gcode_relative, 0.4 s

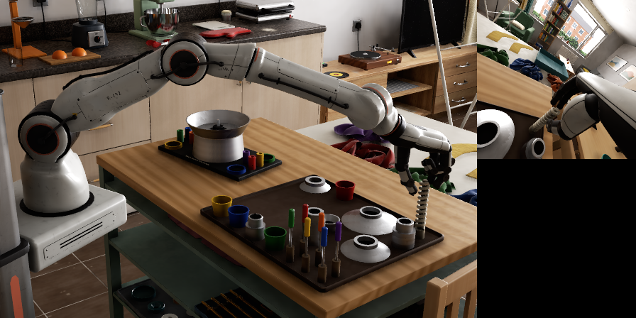R 597 -700 1025, 17 -13 -98, 79 -57 21, 39, tips 21 37 177, 34 97 178, 9 97 178, -14 57 94, -31 55 85. Base. Camera -938 -1165 1703, 78 51 -37, 55 -84 0

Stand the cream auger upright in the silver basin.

G91 G1 X-0.4 Y0.4 Z-4.6 A0.0 B0.0 C0.0 S39.1
